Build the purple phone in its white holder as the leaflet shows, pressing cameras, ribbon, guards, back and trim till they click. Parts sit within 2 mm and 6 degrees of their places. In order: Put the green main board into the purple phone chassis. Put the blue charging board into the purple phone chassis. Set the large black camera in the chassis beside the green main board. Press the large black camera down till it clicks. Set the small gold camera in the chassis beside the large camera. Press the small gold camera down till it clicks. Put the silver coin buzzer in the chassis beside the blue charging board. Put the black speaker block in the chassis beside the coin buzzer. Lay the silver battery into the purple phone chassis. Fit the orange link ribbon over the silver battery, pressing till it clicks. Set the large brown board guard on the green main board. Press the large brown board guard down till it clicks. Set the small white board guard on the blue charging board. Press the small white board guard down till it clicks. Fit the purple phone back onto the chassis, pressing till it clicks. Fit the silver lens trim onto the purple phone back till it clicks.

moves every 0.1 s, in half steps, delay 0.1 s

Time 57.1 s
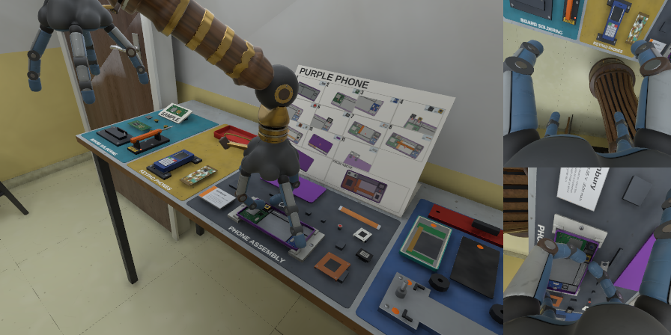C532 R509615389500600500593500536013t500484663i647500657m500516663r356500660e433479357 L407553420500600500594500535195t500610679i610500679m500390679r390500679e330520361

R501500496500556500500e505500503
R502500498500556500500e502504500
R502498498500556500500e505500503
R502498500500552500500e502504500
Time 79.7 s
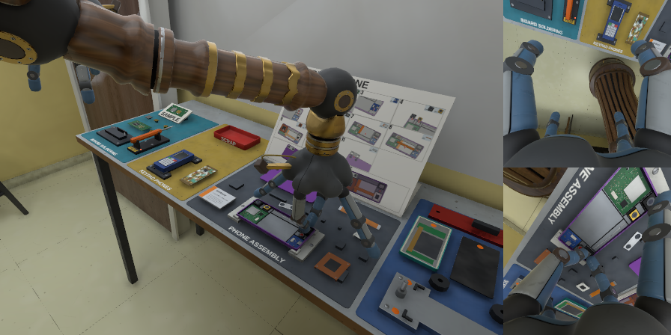C532 R530611370500600500565500576003t500489679i638500665m500511679r359500662e437510333 L407553420500600500594500535195t500610679i610500679m500390679r390500679e330520361

Rt500497500i505500496
Ri505500496
Rm500502500
hold
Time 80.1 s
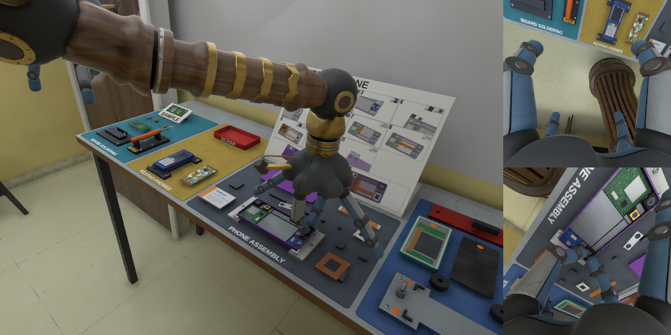C532 R530611370500600500565500576007t500486679i644500660m500513679r355500658e437510333 L407553420500600500594500535195t500610679i610500679m500390679r390500679e330520361

hold
hold
R500490498
R498484500
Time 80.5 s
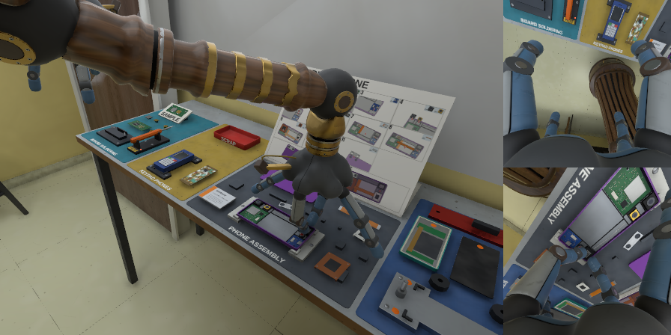C532 R530611370500600500565500576009t500486679i646500657m500515679r354500657e437510333 L407553420500600500594500535195t500610679i610500679m500390679r390500679e330520361

R487484506
R470488515
R448492527
R431494536t500497500m500503500
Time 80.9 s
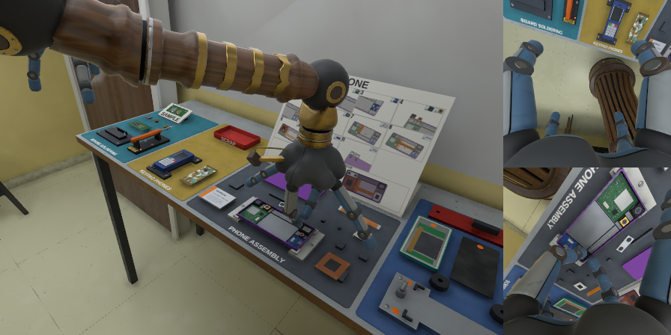C532 R525608373500600500565500576009t500486679i646500657m500515679r354500657e434507333 L407553420500600500594500535195t500610679i610500679m500390679r390500679e330520361

R420494542t500491500m500509500e459462499
R417494545t500486500m500514500
R413494548t500486500m500514501
R413494548m500510501
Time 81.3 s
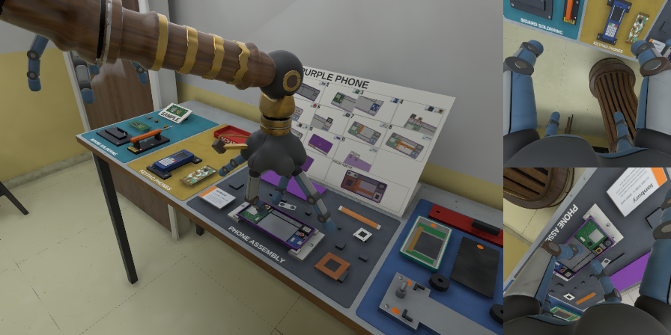C532 R507607383500600500565500576031t500474679i646500657m500525678r354500657e425500332 L407553420500600500594500535195t500610679i610500679m500390679r390500679e330520361

R413494548
R417494545
R422494542
R433494536e485476505
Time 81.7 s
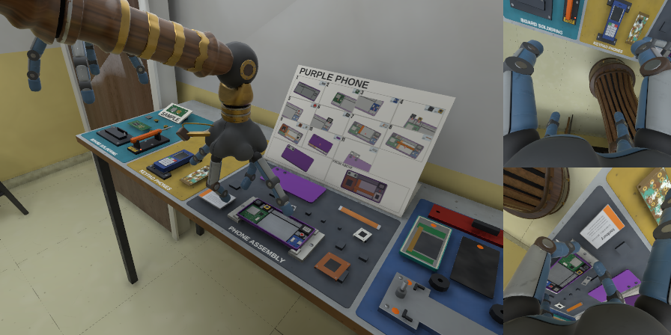C532 R488606394500600500565500576044t500468679i646500657m500532679r354500657e418493329 L407553420500600500594500535195t500610679i610500679m500390679r390500679e330520361

R452496525
R470498515
R487498504
hold
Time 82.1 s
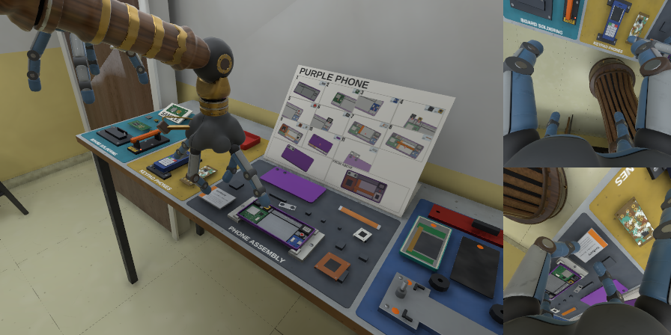C532 R478606399500600500565500576044t500468679i646500657m500532679r354500657e415490329 L407553420500600500594500535195t500610679i610500679m500390679r390500679e330520361

R502498498
hold
hold
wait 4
R502512498
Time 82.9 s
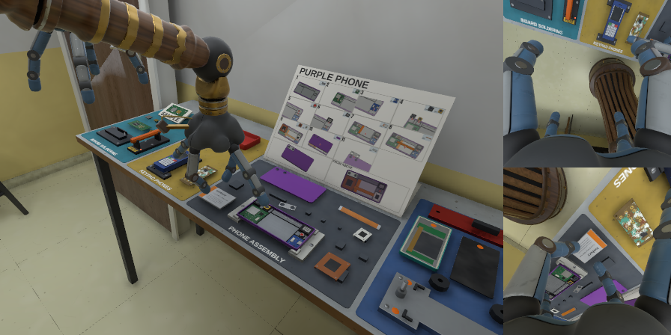C532 R478605399500600500565500576044t500468679i646500657m500532679r354500657e415489329 L407553420500600500594500535195t500610679i610500679m500390679r390500679e330520361

R504526499
R504528499
R502524498
R502520498
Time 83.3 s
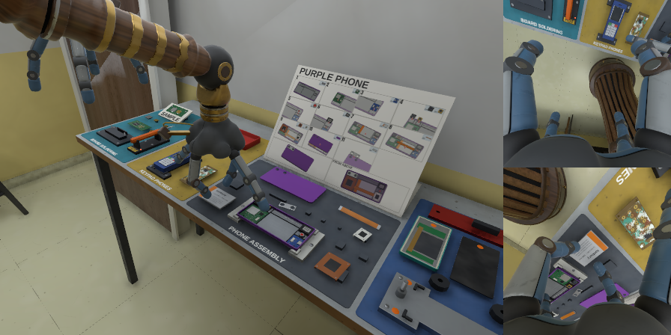C532 R478610399500600500565500576044t500468679i646500657m500532679r354500657e417492329 L407553420500600500594500535195t500610679i610500679m500390679r390500679e330520361

R502514498
R502508498
hold
hold
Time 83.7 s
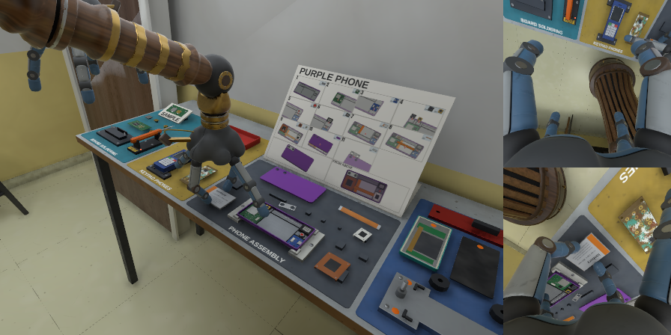C532 R478613399500600500565500576044t500468679i646500657m500532679r354500657e418494329 L407553420500600500594500535195t500610679i610500679m500390679r390500679e330520361

Rt500503500m500497500
Rt500505500m500495500
Rt500505500m500494500
Rt500505500m500493499
Rt500502499i499500501m500495498r501500501
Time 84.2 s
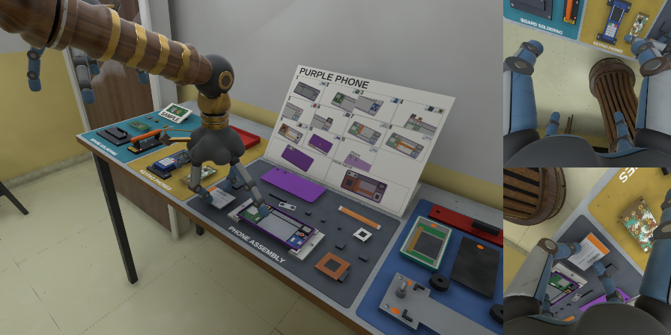C532 R478613400500600500565499576038t500472679i646500657m500530680r354500657e418494329 L407553420500600500594500535195t500610679i610500679m500390679r390500679e330520361

Rt500503498i495500504m500494497r504500503
Ri493500506r505500504
Ri493500506r505500504
Ri493500506r504500503
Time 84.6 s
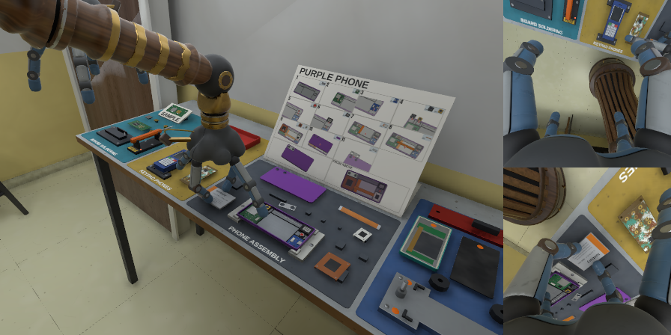C532 R478613400500600500565499576038t500472679i641500662m500529679r358500660e418494329 L407553420500600500594500535195t500610679i610500679m500390679r390500679e330520361

Ri495500504r504500503
Ri499500501r504500503
R501500496
R501492496r503500503
R505482493
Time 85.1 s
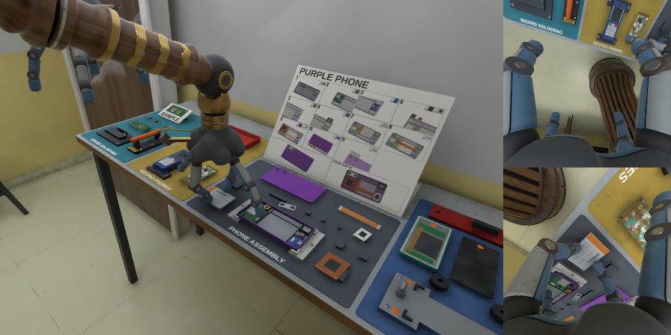C532 R478613399500600500565499576038t500472679i637500665m500529680r363500664e418494329 L407553420500600500594500535195t500610679i610500679m500390679r390500679e330520361

R521478482r504500503
R541482468e503500506
R562490451e509508505
R579494440
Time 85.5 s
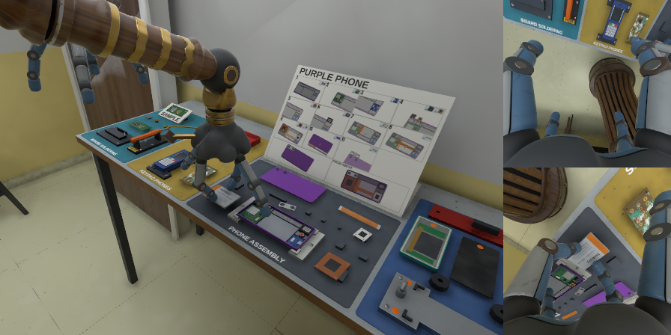C532 R483610396500600500565499576038t500472679i637500665m500529679r367500667e417493329 L407553420500600500594500535195t500610679i610500679m500390679r390500679e330520361

R588498432
R588498432
R582500437
R574500444
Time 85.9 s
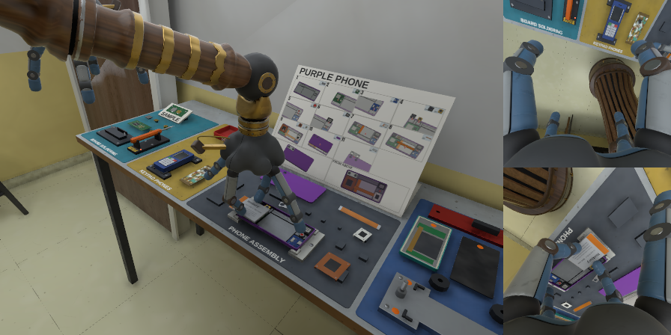C532 R501609382500600501565499576038t500472679i637500665m500529679r368500668e421499328 L407553420500600500594500535195t500610679i610500679m500390679r390500679e330520361

R556500458498500500500
R534498472
R518498485
hold
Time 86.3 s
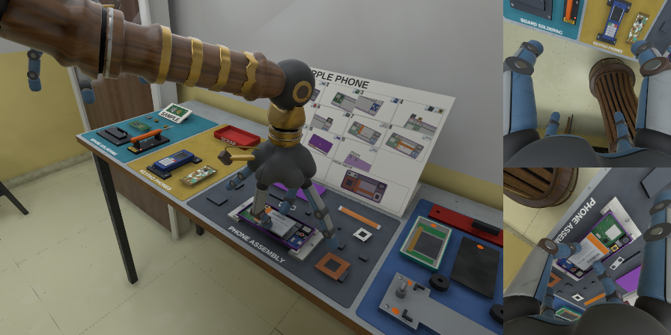C532 R513609373500600500565500576038t500472679i637500665m500529679r368500668e426504328 L407553420500600500594500535195t500610679i610500679m500390679r390500679e330520361

hold
hold
hold
hold
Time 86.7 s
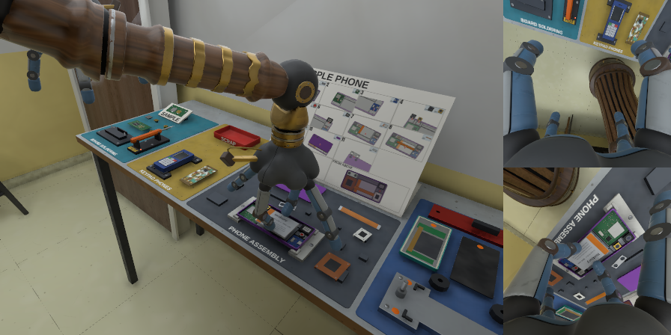C532 R514609373500600500565500576038t500472679i637500665m500529679r368500668e426504328 L407553420500600500594500535195t500610679i610500679m500390679r390500679e330520361

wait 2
R502504500502498500500
R502510502
R502510500e505500507
R501506496
